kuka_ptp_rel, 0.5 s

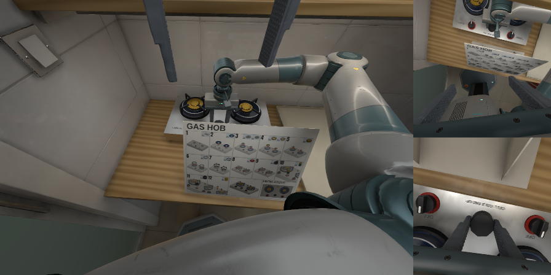R joints 88 43 -92 117 -93 88 92, 533 -197 92, 0 0 -100, 31 95 0, 53. L joints 130 2 -69 99 -46 101 -71, 310 -95 495, -1 -1 -100, 0 -100 1, 128. Torso joints 668. Base. Camera 127 -22 584, 57 -16 -80, -27 -96 0

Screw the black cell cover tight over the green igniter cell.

R: PTP_REL {A1 -1.12, A2 0.09, A3 1.41, A4 -0.12, A5 -0.44, A6 0.81, A7 56.68}
R: GRIP(50.9)
